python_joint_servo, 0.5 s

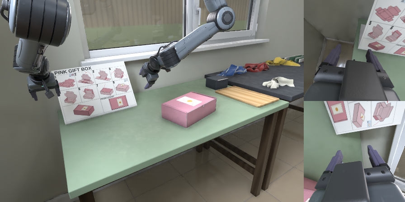R joints -20 22 -61 96 66 -23 -68, 275 -156 179, 77 -17 -62, 60 -13 79, 80. L joints -27 21 3 101 -21 -28 20, 395 318 196, 65 -14 -74, -21 -98 0, 80. Torso joints 704. Base. Camera -503 467 446, 70 -61 -37, -67 -74 -6
right.servo_j([-0.351, 0.376, -1.062, 1.668, 1.145, -0.405, -1.190])
right.gripper.move(0.080)
left.servo_j([-0.469, 0.364, 0.058, 1.771, -0.366, -0.483, 0.346])
left.gripper.move(0.080)
torso.move(0.704)
base.move(0.000, 0.000, 0.000)

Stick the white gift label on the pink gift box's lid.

finish()
